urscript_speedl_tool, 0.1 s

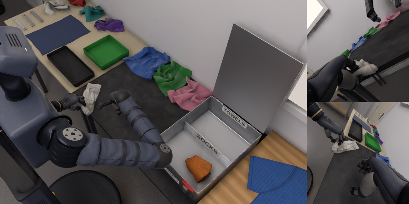R -197 1148 848, 0 100 0, -40 0 92, 50, tips 15 14 124, 21 80 125, 4 79 125, -13 80 121, -28 82 109. L -404 1243 932, 29 91 31, -62 42 -66, 5, tips 15 -42 121, 20 -61 125, 4 -62 124, -13 -59 122, -28 -61 109. Base. Camera 2062, -1 79 61, 100 1 0

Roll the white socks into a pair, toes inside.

speedl(in_tool([0.000, 0.000, 0.000, 0.00, 0.00, 0.00]), a=5) # right
rq_move(121) # right
set_thumb([0.000, 0.000, 0.000]) # right
set_index([0.000, 0.000, 0.000]) # right
set_middle([0.000, 0.000, 0.000]) # right
set_ring([0.000, 0.000, 0.000]) # right
set_little([0.000, 0.000, 0.000]) # right
speedl(in_tool([-0.001, -0.005, -0.006, -0.30, 0.02, -0.01]), a=5) # left
rq_move(254) # left
set_thumb([0.000, 0.000, 0.000]) # left
set_index([0.000, 0.000, 0.000]) # left
set_middle([0.000, 0.000, 0.000]) # left
set_ring([0.000, 0.000, 0.000]) # left
set_little([0.000, 0.000, 0.000]) # left
set_base([0.000, 0.000, 0.00])
